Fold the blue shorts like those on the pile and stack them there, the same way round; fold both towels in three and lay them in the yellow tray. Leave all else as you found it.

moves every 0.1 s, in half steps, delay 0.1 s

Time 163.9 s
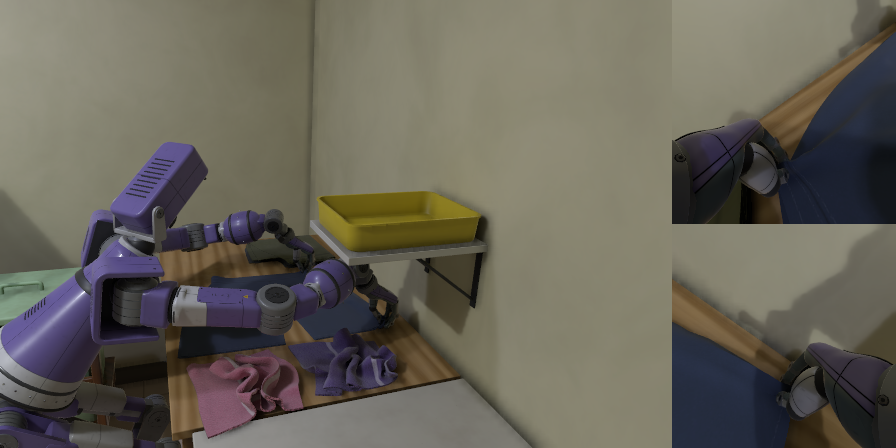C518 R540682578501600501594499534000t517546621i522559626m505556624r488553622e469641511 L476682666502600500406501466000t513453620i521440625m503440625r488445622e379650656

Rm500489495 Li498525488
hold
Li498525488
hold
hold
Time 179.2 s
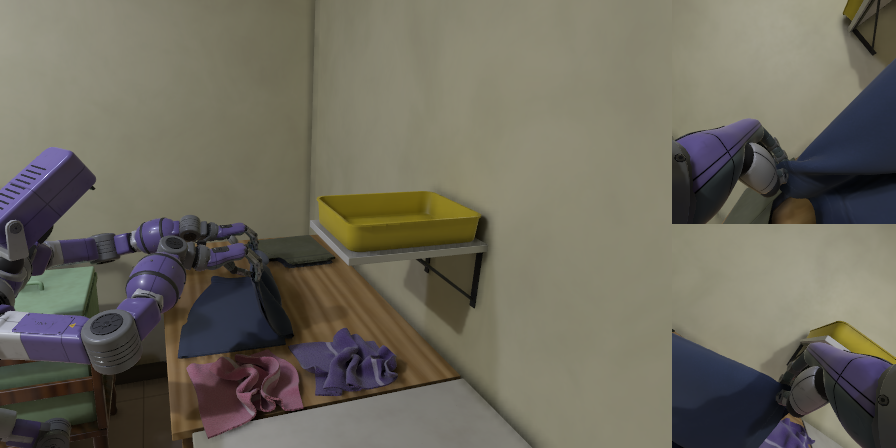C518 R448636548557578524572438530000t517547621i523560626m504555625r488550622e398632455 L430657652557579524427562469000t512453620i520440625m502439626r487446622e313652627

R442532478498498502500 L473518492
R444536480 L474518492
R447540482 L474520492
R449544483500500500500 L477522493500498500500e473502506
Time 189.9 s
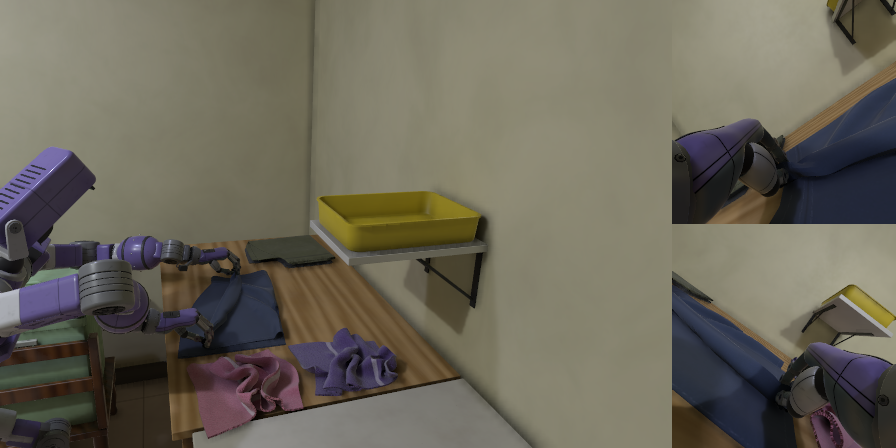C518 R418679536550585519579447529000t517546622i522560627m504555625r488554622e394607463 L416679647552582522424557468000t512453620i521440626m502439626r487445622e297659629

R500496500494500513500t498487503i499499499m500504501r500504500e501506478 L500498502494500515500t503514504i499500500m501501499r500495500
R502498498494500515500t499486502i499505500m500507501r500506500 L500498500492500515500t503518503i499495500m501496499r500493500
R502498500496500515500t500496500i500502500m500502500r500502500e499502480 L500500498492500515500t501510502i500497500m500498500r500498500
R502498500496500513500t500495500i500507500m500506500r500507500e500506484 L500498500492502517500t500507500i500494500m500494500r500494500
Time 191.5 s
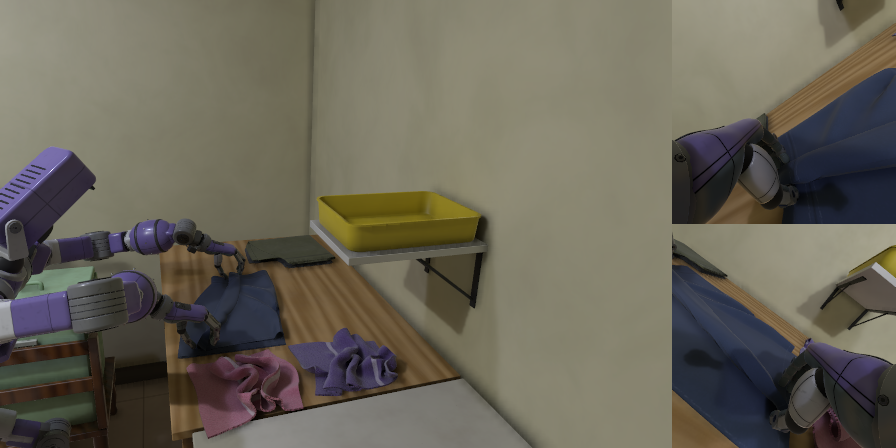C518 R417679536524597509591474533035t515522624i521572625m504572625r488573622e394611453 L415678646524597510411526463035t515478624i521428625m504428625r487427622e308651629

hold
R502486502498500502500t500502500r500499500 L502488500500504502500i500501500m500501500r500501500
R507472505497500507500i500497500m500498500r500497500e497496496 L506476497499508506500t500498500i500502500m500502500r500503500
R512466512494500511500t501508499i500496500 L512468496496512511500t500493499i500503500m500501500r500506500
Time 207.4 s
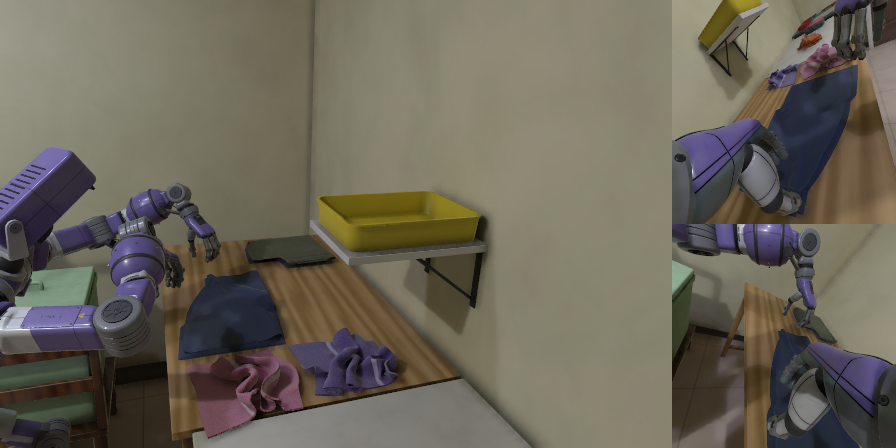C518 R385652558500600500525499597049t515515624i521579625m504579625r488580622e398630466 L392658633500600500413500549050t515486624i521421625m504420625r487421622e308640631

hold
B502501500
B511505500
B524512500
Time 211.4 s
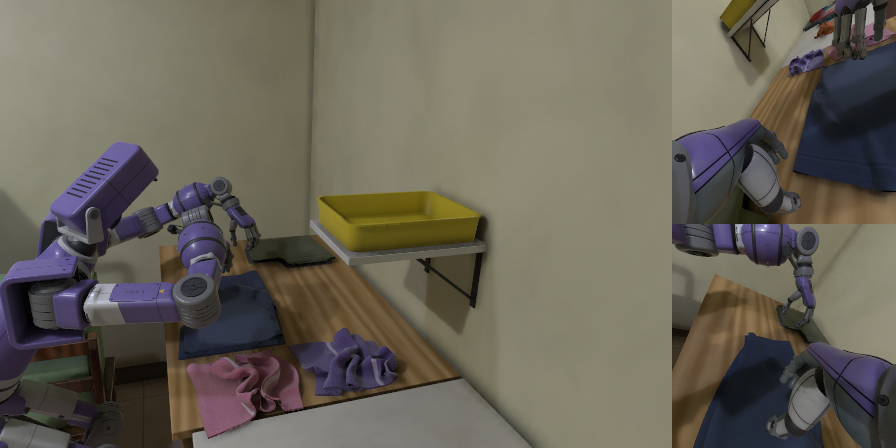C518 R414652589500600500525500597049t515515624i521579625m504579625r488580622e427630497 L421658663500600500413500549050t515486624i521421625m504420625r487421622e337640661

B503502500
hold
hold
hold
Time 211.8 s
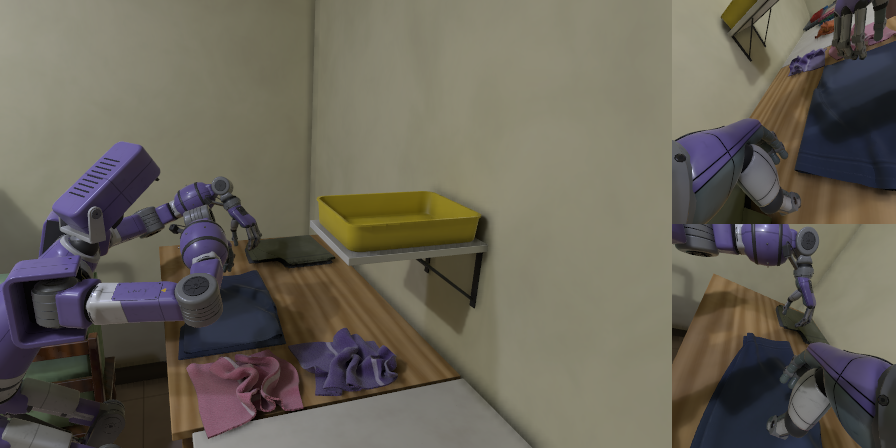C518 R415652590500600500525500597049t515515624i521579625m504579625r488580622e428630498 L422658664500600500413500549050t515486624i521421625m504420625r487421622e338640662

hold
hold
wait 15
R496500517500496500500 L504500499500504500500
R493502537500492500500 L510500497500510500500
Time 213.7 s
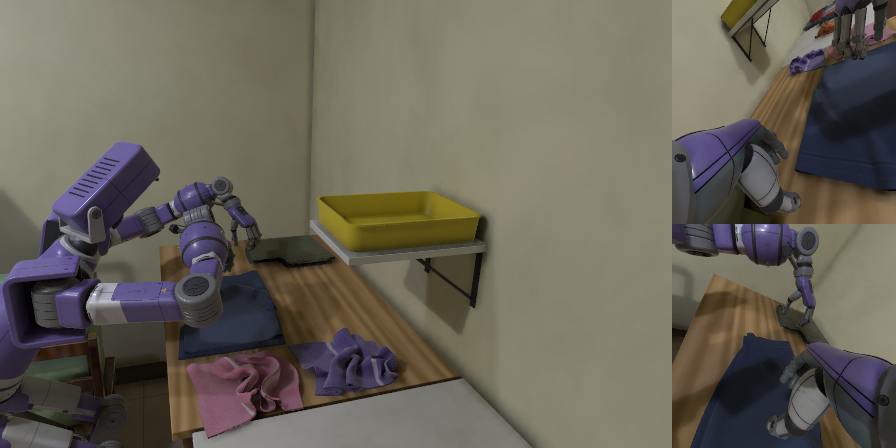C518 R414652590500600500525500597049t515515624i521579625m504579625r488580622e428630497 L422657664500600500413500549050t515486624i521421625m504420625r487421622e338640662

R491504558500488500500 L515502494500516500500
R488506569500484500500 L519504493500518500500
R486510579500482500500 L519508491500522500500
R482516584500480500500 L521510489500526500500
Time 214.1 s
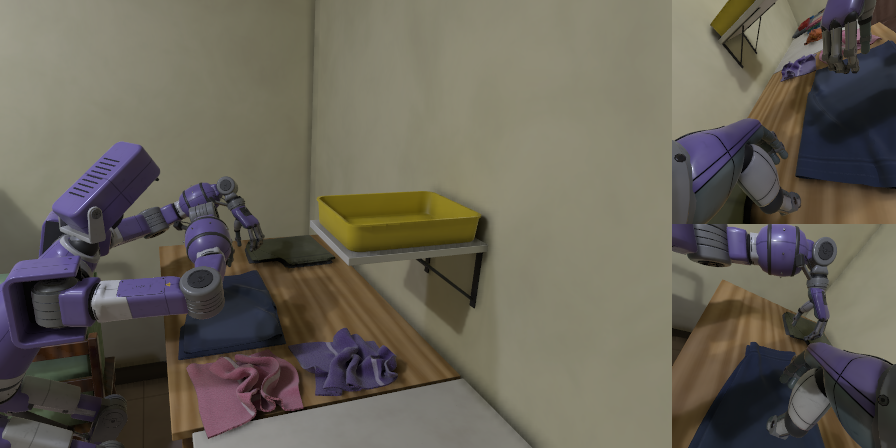C518 R412653602500600500516500599049t515515624i521579625m504579625r488580622e427630508 L425658663500600500419500559050t515486624i521421625m504420625r487421622e343639660

R480520582500478500500 L520512485500526500500
R480524582502476500500e477506574 L520514483500528500500
R479530578502476500500 L515520481500528500500
R477534576502476498500 L513524480500530500500
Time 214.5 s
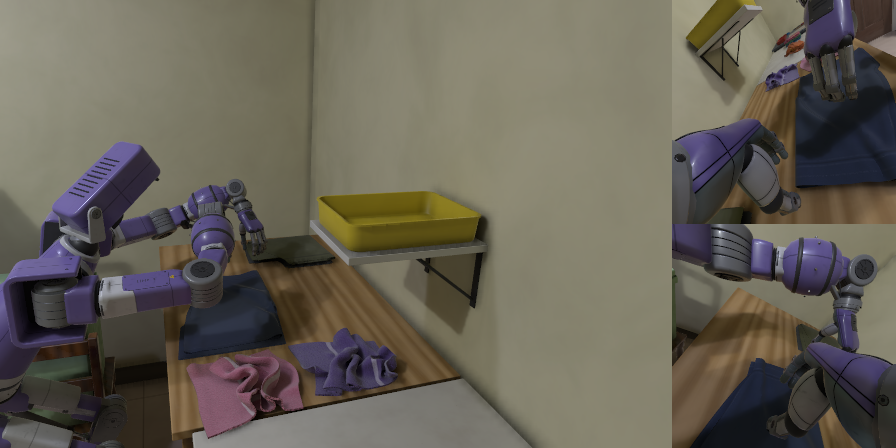C518 R409658619500600500500500600049t515515624i521579625m504579625r488580622e423631524 L429661660500600500432500574050t515486624i521421625m504420625r487421622e350639657

R473542575500474500500e467504566 L513530476500530500500
R474546569500474500500e468490555 L510536474500528500500
R479548552502478500500e475488538 L507542477502524500500
R483548537502484500500e482492525 L501542482500518500500
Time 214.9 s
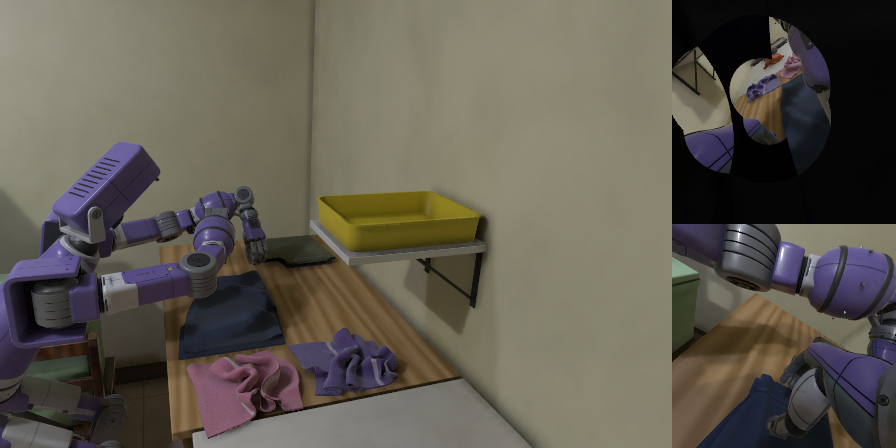C518 R403668635500600499479501598049t515515624i521579625m504579625r488580622e415631539 L431669654500600500451500587050t515486624i521421625m504420625r487421622e357641653

R487542524502488500500e487494518 L500536486500512500500
R492530515502492500500e492494513 L500526490500508500500
R495514507 L501514494
hold
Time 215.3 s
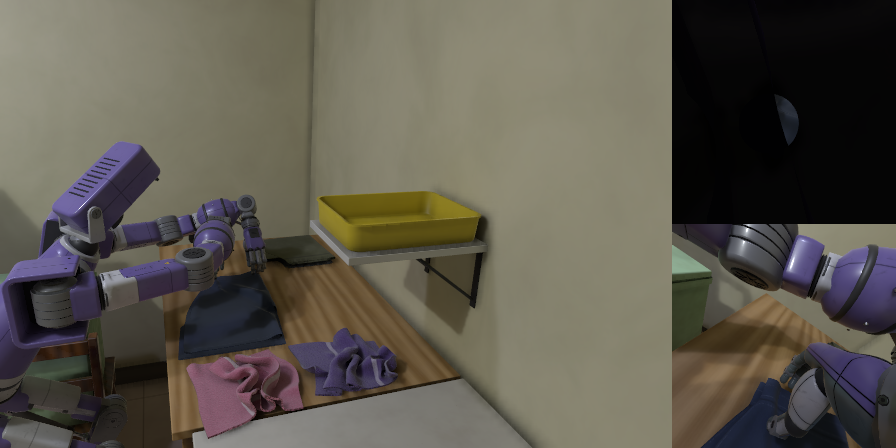C518 R401675639500600500473500596049t515515624i521579625m504579625r488580622e413630542 L431675652500600500457500590050t515486624i521421625m504420625r487421622e358644652

hold
hold
hold
Le495482507
Le491472509
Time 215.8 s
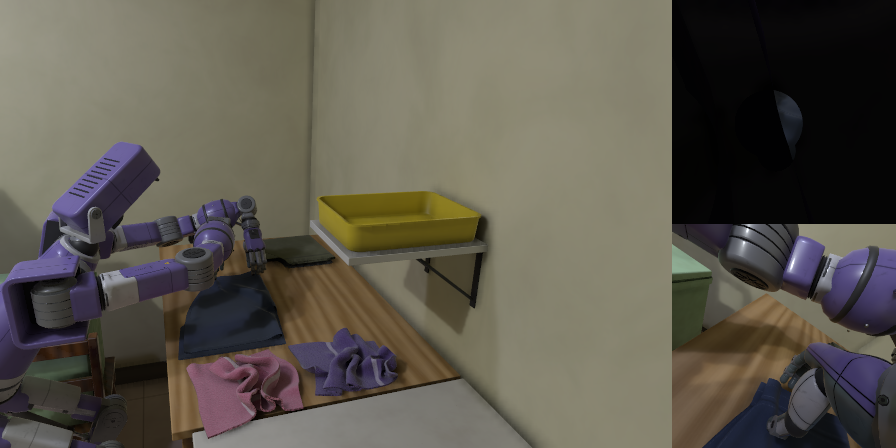C518 R401674639500600500473500596049t515515624i521579625m504579625r488580622e413630542 L431675652500600500457500590050t515486624i521421625m504420625r487421622e358644652

Le489468510
Le489472508
Le493470507
Le493470505
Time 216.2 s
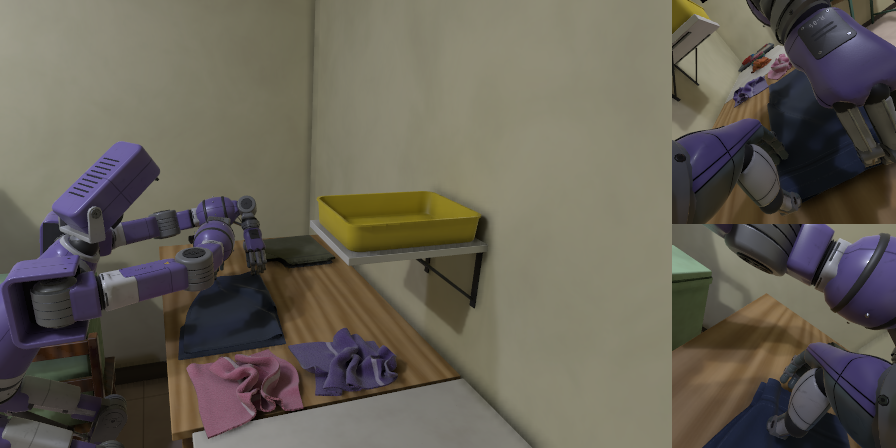C518 R401675639500600500473500596049t515515624i521579625m504579625r488580622e413630542 L431675652500600500457500590050t515486624i521421625m504420625r487421622e356638654

Le497468505
Le496468503
Le496468501
Le500472500
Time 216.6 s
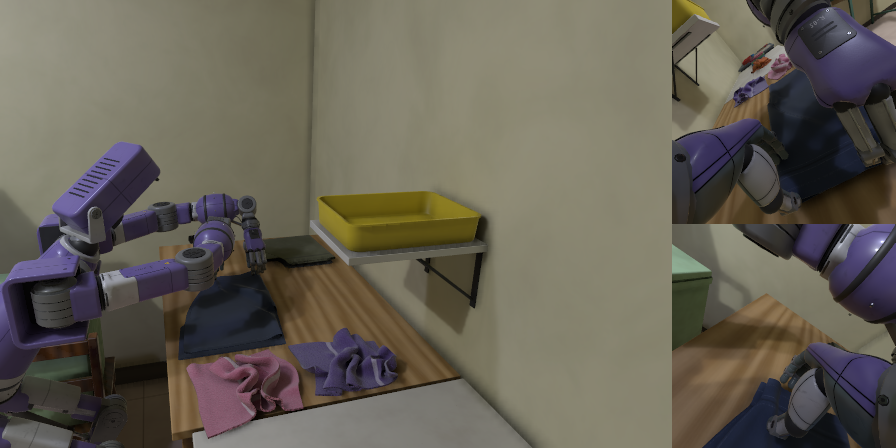C518 R401674639500600500473500596049t515515624i521579625m504579625r488580622e413630542 L431675652500600500457500590050t515486624i521421625m504420625r487421622e355632655

Le500470498
Le504472497
hold
hold
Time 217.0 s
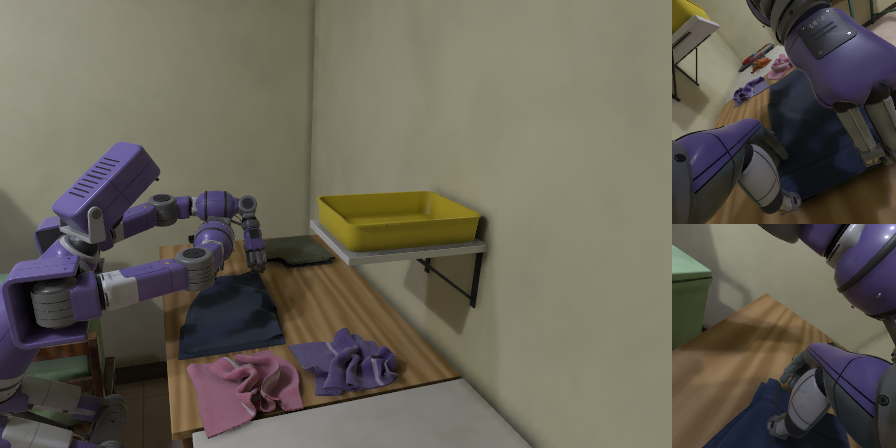C518 R401674639500600500473500596049t515515624i521579625m504579625r488580622e413630542 L431674652500600500457500590050t515486624i521421625m504420625r487421622e354625655

hold
R500502500 L498502500500494500500
R500506500 L498504500500488500500
R500510498 L498508500500484500500
R500510498 L500510502500480500500
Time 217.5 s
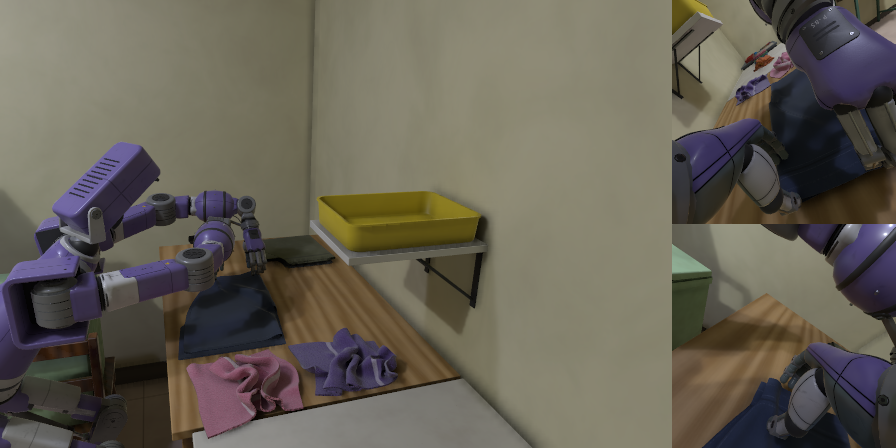C518 R401675639500600500473500596049t515515624i521579625m504579625r488580622e413631542 L431675652500600500453500588050t515486624i521421625m504420625r487421622e353625655

R500512498498500498500 L500510502500476500500
R498512498 L500510502500474500500
R498510498 L498510500500476500500e473492510
R500508498 L498508500500480500500
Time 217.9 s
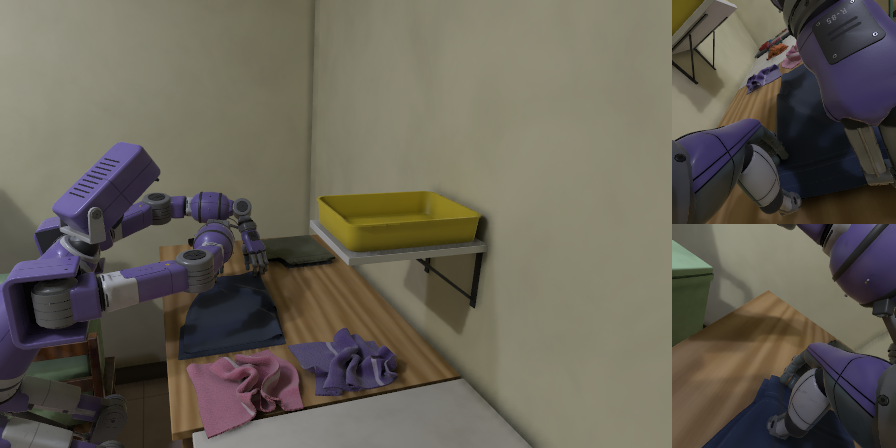C518 R400677638500600499473501596049t515515624i521579625m504579625r488580622e413632542 L431677652500600500440500580050t515486624i521421625m504420625r487421622e348625658

R500508498 L500506500500484500500
L500504502500490500500
hold
R500500500 L500500500500498500500
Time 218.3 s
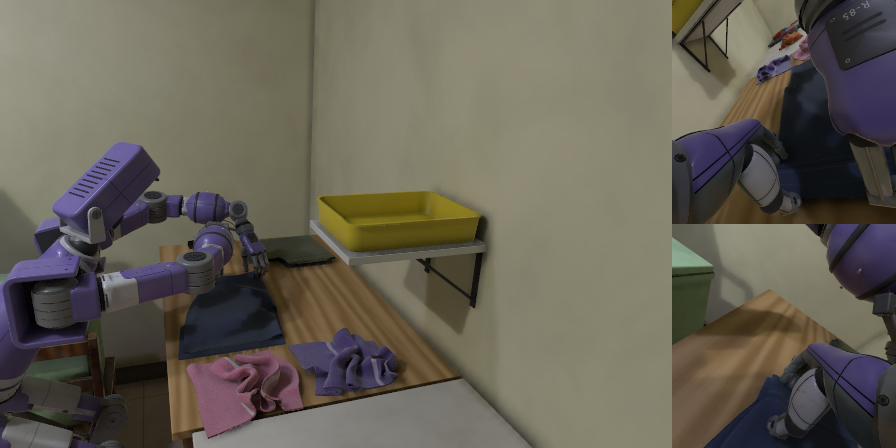C518 R400679638500600499473501596049t515515624i521579625m504579625r488580622e413632542 L431678652500600500430500572050t515486624i521421625m504420625r487421622e345624659

hold
hold
hold
R500504500 L500504500
R500506500 L500506500
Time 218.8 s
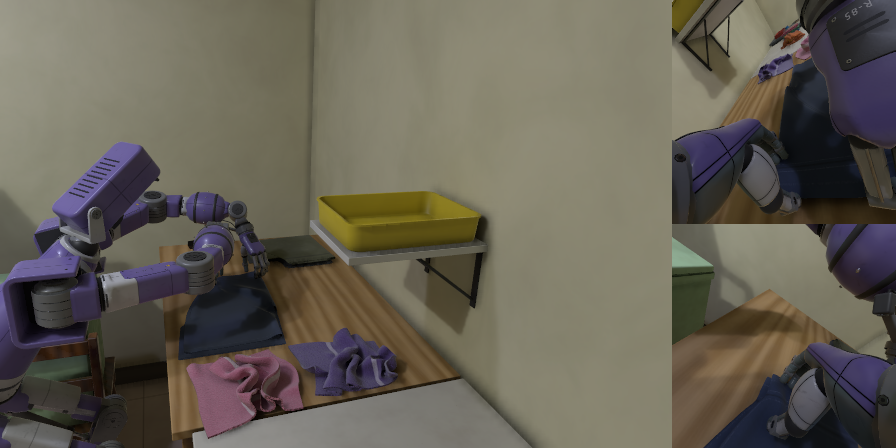C518 R400679638500600499473501596049t515515624i521579625m504579625r488580622e413633542 L431678652500600500430500571050t515486624i521421625m504420625r487421622e345624659

R500508500 L500508500
R500506500 L500506500
R500506500 L500506500
R500508500 L500506500
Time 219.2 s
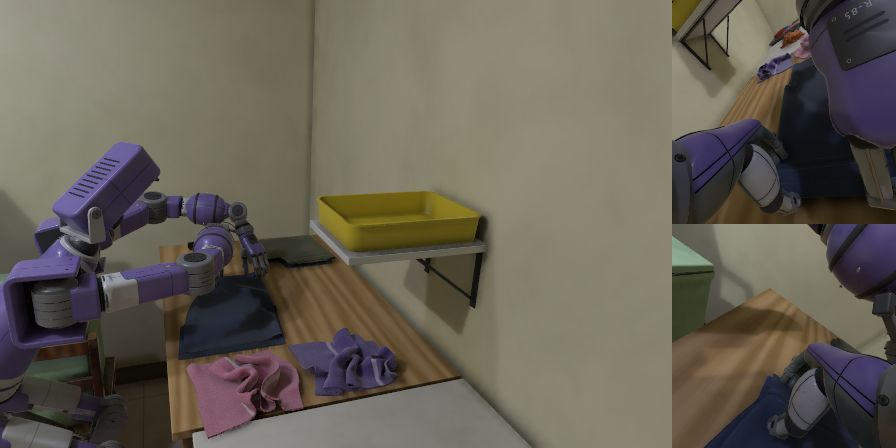C518 R400680638500600499473501596049t515515624i521579625m504579625r488580622e413633542 L431680652500600500430500571050t515486624i521421625m504420625r487421622e345625659

R500508500 L500506500
R500508500 L500508500
L500508500m501501500
L500508500
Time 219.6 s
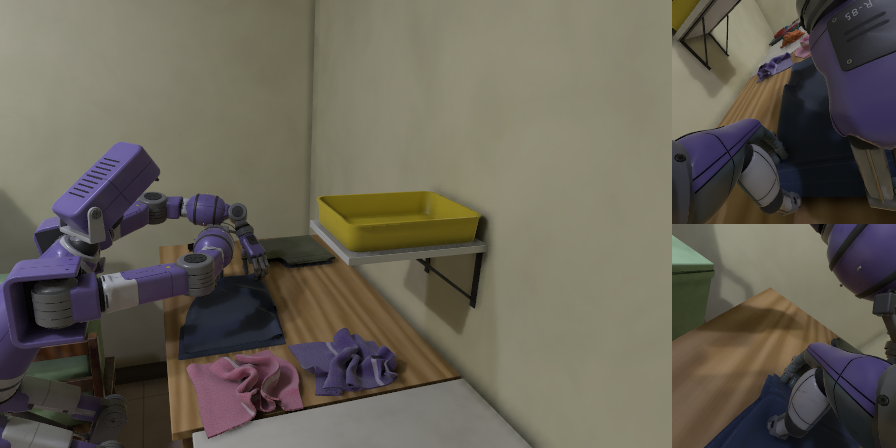C518 R400681638500600500473500596049t515515624i521579625m504579625r488580622e413634542 L431681652500600500430500571050t515486624i521421625m504420625r487421622e345625659

R502506500
hold
Rt500499500 L498508500
R500508498m500501501
hold
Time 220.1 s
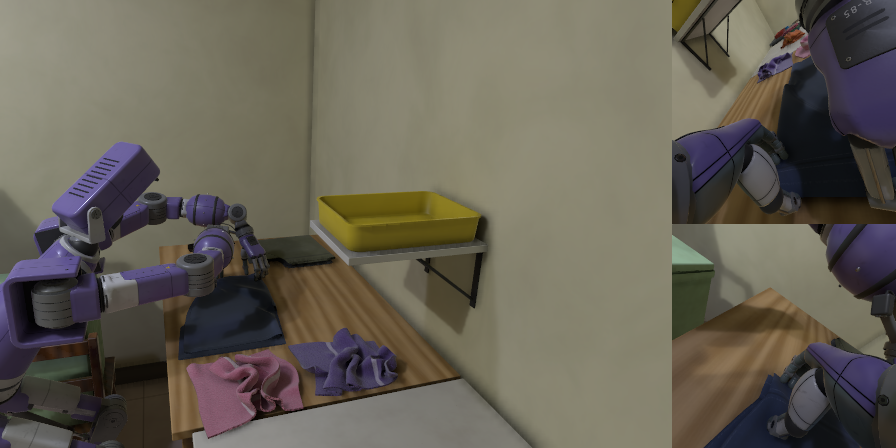C518 R400681638500600500473500596049t515515624i521579625m504579625r488580622e413634542 L431681652501600500430500571050t515486624i521421625m504421625r487421622e345626659

Lm500500501
Lm500499501
Li500499500
Rt500502500i500498500m500498500r500498500 Lt500497500i500502500m500502500r500502500
Rt501512499i500494500m500497500r500494500 Lt501488499i500506500m500503500r500506500
R502506500t502525495i500486498m500493499 Lt502476495i500513498m500507499
Rt503533491i500482496m500490498r500495500 Lt503470492i499518497m500510498r500505500
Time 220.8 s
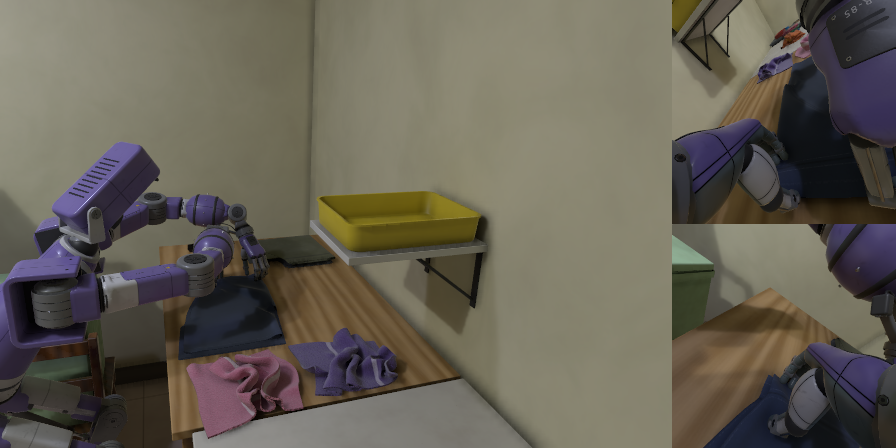C518 R400681638501600500473500596042t515519624i521576625m504577625r488576622e414634542 L431681652501600500430501571041t515479624i521424625m504423625r487424622e345626659

R500508500t502524493i500485497m500490499r500494500 L498508502t501481495m500509499r500506500
Rt501508498i500492499r500493500 L498508502t500496500i500506500r500507500
Rt500497503i500498501r500493500 Lt499506503m500504501r500508500
Rt499494503m500498501r500494500 Lt499508503i500499501r500506500
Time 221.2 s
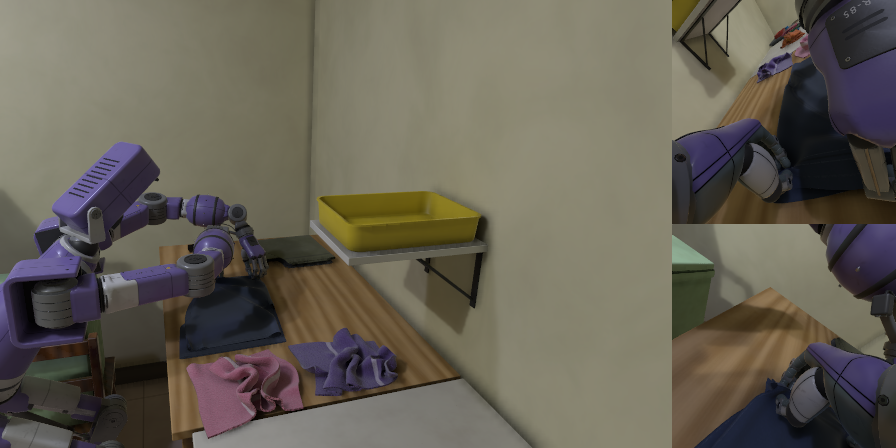C518 R400682638501600500473500596009t516541619i521563623m504568624r488569622e414634542 L431681652500600500430500571009t517459620i520438623m504431624r487432622e345626659

Rt499494503i500500501 L498508502t499507503i500498501r500504500
Rt499493502i500502501m500500501r500499499 L498510502t499507502i500496501m500501501r501500500
Rt499489502i500506501m500503501r500504499 Lt499510502i500493501m500498501r500495500
Rt500487502i500508501m500505501r500507500 Lt499512502i501491501m500496501r500492500
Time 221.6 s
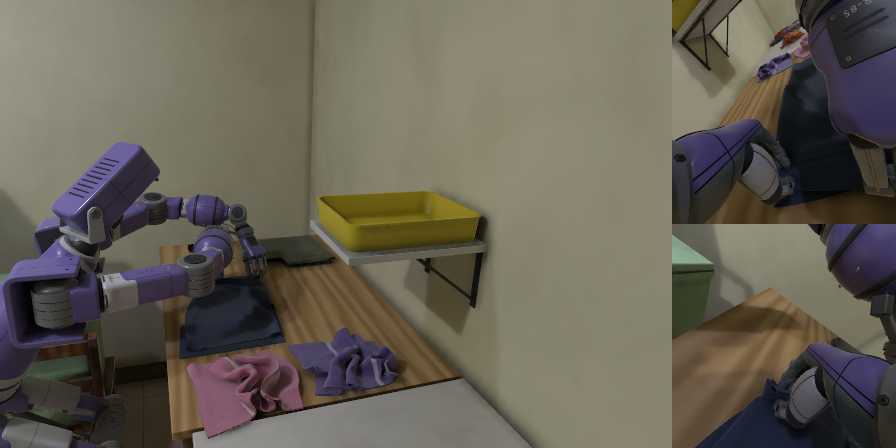C518 R400681638500600500473500596015t515535622i521563624m504567625r488565622e414634542 L431681652501600500430501571017t515466622i521437624m504432624r488436622e345626659

Rt500487502i500508501 L498508502t500511502i501492501r500493500
Rt500489502i500506501m500505501r500504500 Lt500509501i501493501m500496501
Rt500490502i500504501 Lt500507501i500493501m500496501
Rt500491501 Lm500496501
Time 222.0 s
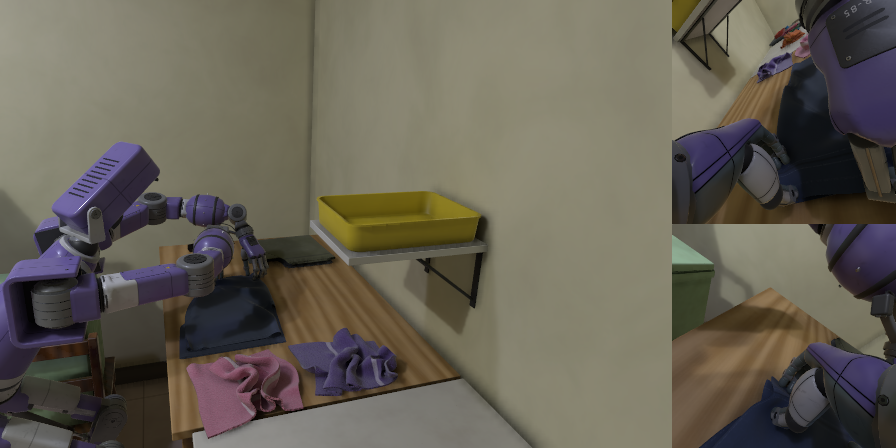C518 R400681638501600500473500596031t515525624i521572625m504571625r488572622e413634542 L431681652501600500430500571033t515478624i521431625m504430624r488428622e345626659

Rt500497501i500498500m500499501r500498500 Lt500499500i500499501m500500501r500502500
Rt501506499i500495499m500498500r500494500 Lt501487498i500504500m500502500r500505500
Rt501515497i500491498m500496499 Lt502473493i500512497m500506499
Rt502523494i500488497m500494498 Lt504463486i499519494m500509497r500504500
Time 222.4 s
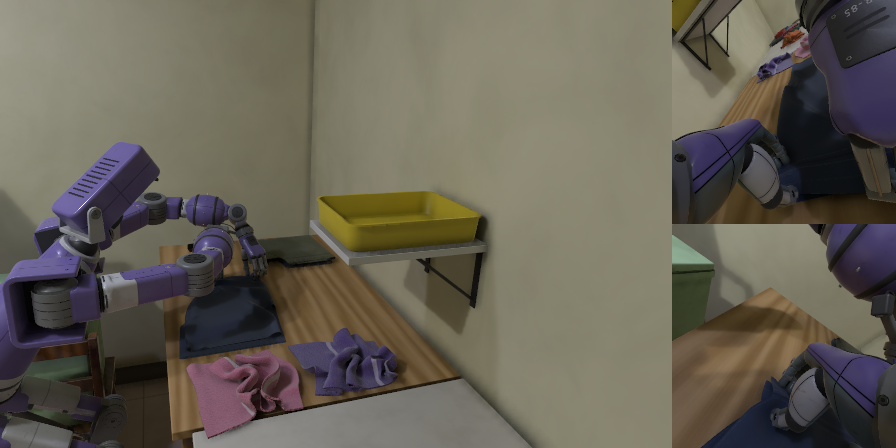C518 R400681638501600500473501596030t515526624i521570625m504571625r488569622e413634542 L431681652501600500430500571028t515474624i521431625m504430624r488431622e345626659

R502506500t502523493i500488497m500493498r500498500 Lt504469486i499519494m500510497r500504500
Rt503525489i499485495m501491497r500497500 Lt502484493i500511497m500508498r500504500
R500506500t502514494i499489497m501493499r500496500 L498508502t501493498i500508498m500505500r500504500
Rt501506498i500493499m500497500 Lt501499501i500506499m500501501r500504500
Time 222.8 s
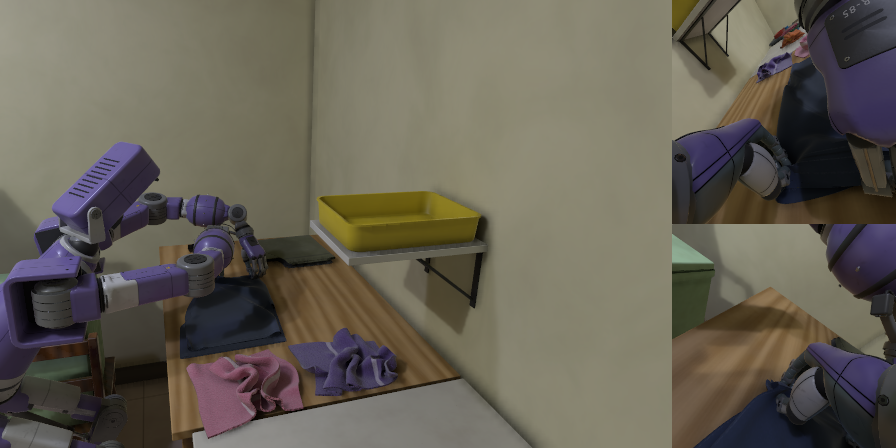C518 R401682638501600500473500596004t516544619i520562623m504564623r488565621e414634542 L431681652500600500430500571000t516452618i521440623m504439622r488436622e345626659

Rt501500501i500496500m500499501r500497500 Lt500503503i500504500m500500502r500504500
Rt500499501i500497500r500497500 Lt499506503i500502500r500504500
R500508500t500498502i500498500r500497500 Lt500506503
Rt500496502i500499500m500500501r500499500 Lt500506502i500499500m500499501r500500499
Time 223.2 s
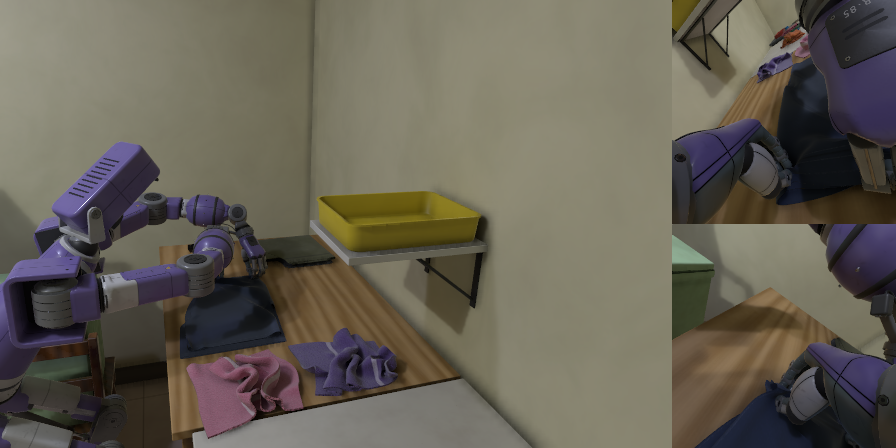C518 R400682638501600500473500596006t516541621i521562624m504563624r488562622e414634542 L431681652501600500430500571001t516457621i521441624m504439623r488441622e345626659

Rt500492502i500501501m500501501r500501500 Lt500510503i500496501m500497502r500496500
Rt499489502i500503501m500502501r500503500 Lt499512503i500495502m500496502r500494500
Rt499493502i500500501m500499501r500500499 Lt499508503i500497502m500499502r500497500
Rt500496501m500501501r500498500 Lt499506502
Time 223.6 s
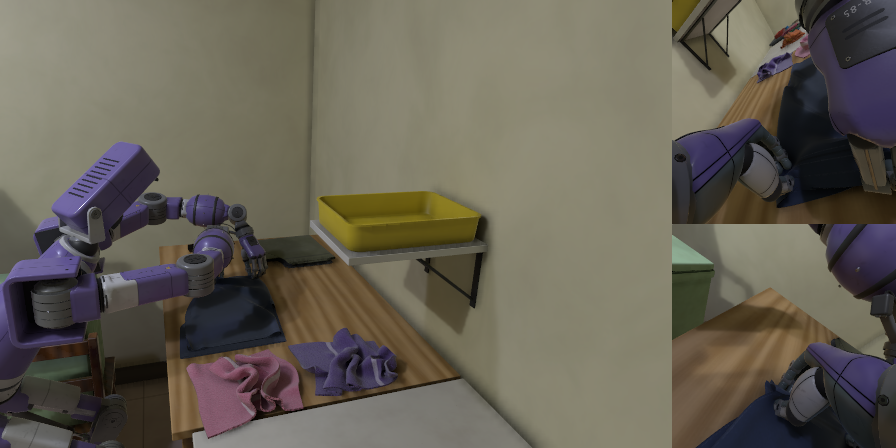C518 R400681638501600500473500596012t515535623i521562625m504563624r487563622e413634542 L431681652501600500430500571011t515465623i521440624m504439624r488437622e345626659

R500508500t501506499i500495499m500499500r500495500 L498510500t500504501r500501500
Rt502514496i500491497m500497499 L498510500t500504501i500497501m500498501
R502508498t502520493i500488496m500495498 Lt500500501i500500501m500501501r500503500
R502506498t504529485i499482492m500492496r500497500 L498508502t501491498i500504499m500502500r500507500
